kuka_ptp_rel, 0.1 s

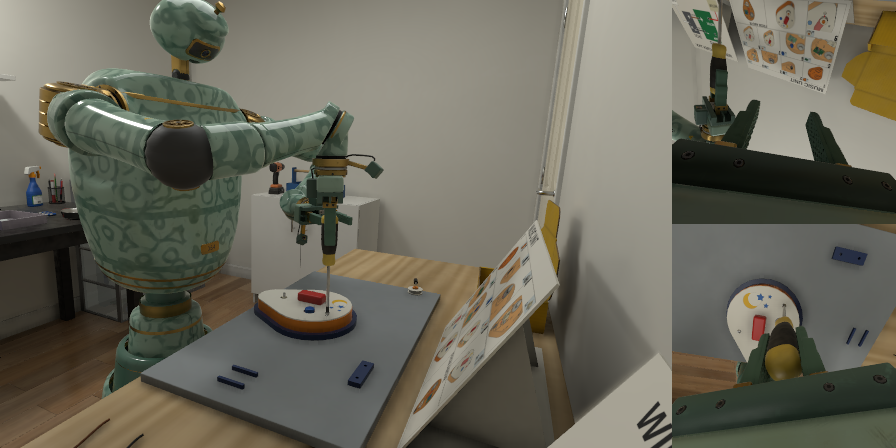R joints 87 15 -75 93 123 -127 -84, 479 -26 977, 3 1 -100, 42 -91 0, 29. L joints 76 69 -125 141 -44 -69 -45, 406 171 968, 87 -49 -5, 49 87 0, 56. Torso joints 306. Base. Camera 795 -705 1150, -40 90 -19, 91 42 4

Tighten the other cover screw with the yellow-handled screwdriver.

R: PTP_REL {A1 1.90, A2 0.33, A3 -2.43, A4 0.15, A5 0.15, A6 2.86, A7 11.21}
R: GRIP(19.0)
